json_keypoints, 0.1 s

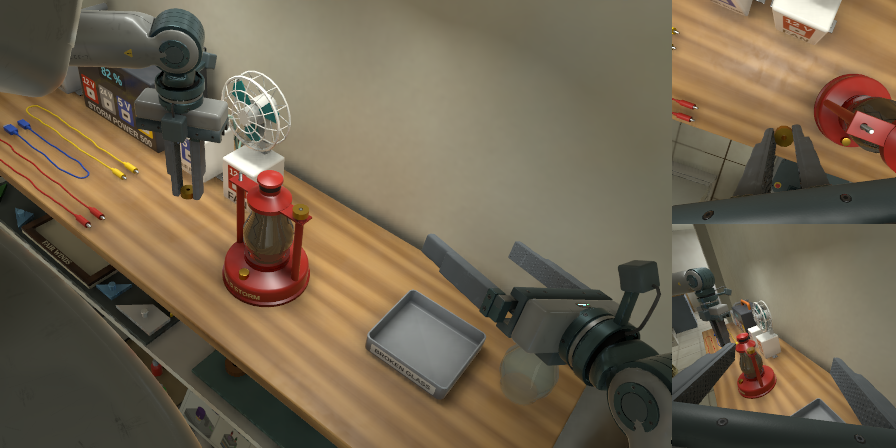R 571 -68 314, 42 87 -24, 82 -48 -30, 128. L 519 411 150, 0 0 -100, 52 -85 0, 23. Camera 44 -220 793, 61 42 -67, 64 -76 11
{"right": {"points": [520.4, -172.7, 343.2, 510.4, -32.3, 336.5, 632.1, -103.7, 291.9]}, "left": {"points": [519.7, 411.2, 269.9, 530.6, 392.6, 149.9, 508.0, 429.6, 149.9]}}

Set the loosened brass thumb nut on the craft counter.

{"right": {"points": [520.3, -172.9, 343.0, 510.4, -32.4, 336.5, 632.1, -103.8, 291.9]}, "left": {"points": [508.0, 424.4, 204.8, 510.4, 413.8, 84.8, 507.2, 433.5, 84.7]}}
